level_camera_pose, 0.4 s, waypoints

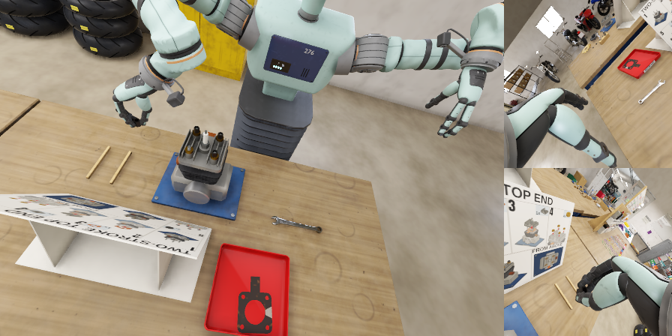R -179 389 378, -1 100 0, -100 -1 -8, 5, tips 12 30 104, 21 48 106, 5 46 105. L 508 268 413, 0 100 0, 14 0 99, 81, tips 13 10 103, 18 -89 104, 3 -90 105. Base. Camera 665, 17 79 59, 98 -20 0
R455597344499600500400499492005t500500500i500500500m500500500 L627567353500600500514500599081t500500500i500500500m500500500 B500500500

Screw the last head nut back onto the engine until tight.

R470597343500600501438501422000t502511496i498493498m500496498
